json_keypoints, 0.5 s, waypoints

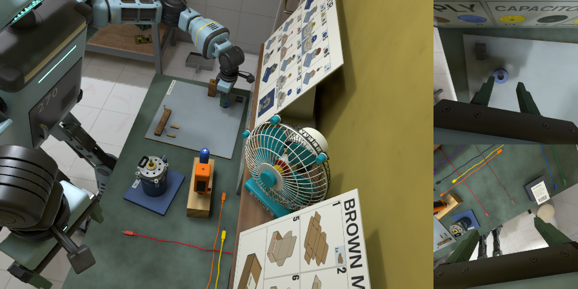R 499 -439 424, 0 -1 -100, -16 -99 0, 110. L 570 344 54, 0 0 -100, -8 -100 0, 45. Base. Camera 728 -528 943, -11 58 -81, 95 30 9
{"right": {"points": [498.5, -438.2, 543.8, 509.2, -374.7, 423.5, 488.2, -502.9, 424.2]}, "left": {"points": [570.3, 343.2, 174.5, 567.5, 311.4, 54.4, 572.7, 375.9, 54.6]}, "base": [0.0, 0.0, 0.000]}

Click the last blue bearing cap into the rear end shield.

{"right": {"points": [498.6, -438.9, 543.5, 509.2, -375.4, 423.2, 488.2, -503.7, 423.8]}, "left": {"points": [573.5, 354.4, 160.7, 570.8, 322.7, 40.5, 576.1, 387.4, 40.9]}, "base": [0.0, -0.1, 0.000]}
